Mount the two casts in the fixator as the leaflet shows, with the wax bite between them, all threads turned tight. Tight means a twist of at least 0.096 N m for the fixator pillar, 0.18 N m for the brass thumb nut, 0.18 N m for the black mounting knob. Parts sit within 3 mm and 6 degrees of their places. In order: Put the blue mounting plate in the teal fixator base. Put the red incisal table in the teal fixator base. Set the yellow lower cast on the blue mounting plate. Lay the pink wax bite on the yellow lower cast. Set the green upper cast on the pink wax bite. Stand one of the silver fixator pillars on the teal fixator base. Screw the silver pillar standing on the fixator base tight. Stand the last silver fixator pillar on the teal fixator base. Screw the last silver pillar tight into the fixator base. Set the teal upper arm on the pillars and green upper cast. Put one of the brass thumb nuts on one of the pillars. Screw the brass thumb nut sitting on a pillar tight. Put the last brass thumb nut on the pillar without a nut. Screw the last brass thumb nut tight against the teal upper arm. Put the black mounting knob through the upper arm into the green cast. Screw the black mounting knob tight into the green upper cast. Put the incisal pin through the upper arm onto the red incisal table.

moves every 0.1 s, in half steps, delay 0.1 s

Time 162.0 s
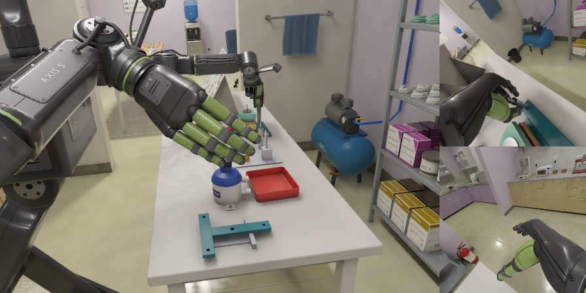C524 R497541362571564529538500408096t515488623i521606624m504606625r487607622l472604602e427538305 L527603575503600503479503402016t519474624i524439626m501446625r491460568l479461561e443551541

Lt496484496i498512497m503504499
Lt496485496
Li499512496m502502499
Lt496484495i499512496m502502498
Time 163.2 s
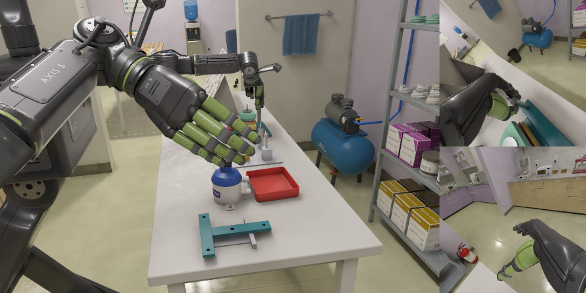C524 R497541361571564529538500408096t515488623i521606624m504606625r487607622l472604602e427538305 L527603575503600503479503402008t510469624i527449626m510443625r491460568l479461561e443551541

Lt500504500i502496500m496498500
Lt504503500i499495500m495501500
Lt508502500i495494500m494504500
Lt509501500i494495500m496506500
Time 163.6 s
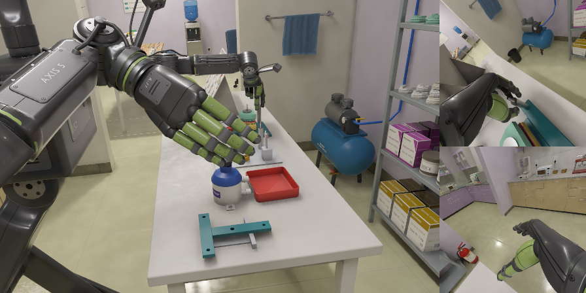C524 R497541362571564529538500408096t515488623i521606624m504606625r487607622l472604602e427538305 L527603575503600503479503402017t511474624i530444626m505440625r491460568l479461561e443551541

Lt506498500i495498500m498506500
Lt502491498i496505499m501507499
Lt499483497i497511498m503508498
Lt499482496i497513497m504508497
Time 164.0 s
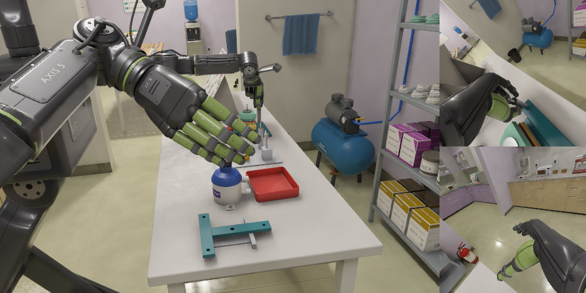C524 R497541362571564529538500408096t515488623i521606624m504606625r487607622l472604602e427538305 L527603575503600503479503402013t519472624i523441625m501448625r491460568l479461561e443551541

Lt495485497i498512497m503503499
Lt495485496i499512496m502502499
Li500512496m501502499
Lt496484495m501502498
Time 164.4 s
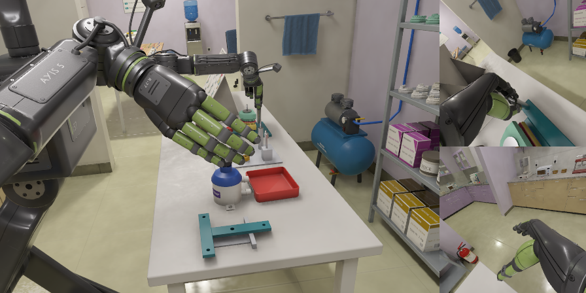C524 R496541361571564529538500408096t515488623i521606624m504606625r487607622l472604602e427538305 L527603575503600503479503402009t518470625i521444626m505448625r491460568l479461561e443551541

Lt497483495i499512496m502503497
Li499512496
Lt498483495i499512496m502504497
Lt499482495i498512496
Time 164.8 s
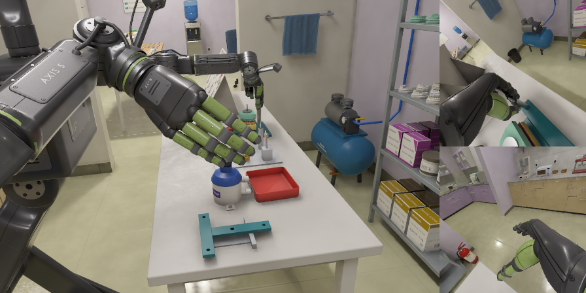C524 R497541361571564529538500408096t515488623i521606624m504606625r487607622l472604602e427538305 L527603575503600503479503402009t514469625i524446626m508445626r491460568l479461561e443551541

Lm500505497
Lt504489497i498506498m499505497
Lt501498500i502500500m498500499
Lt499505500i504496500m497496499
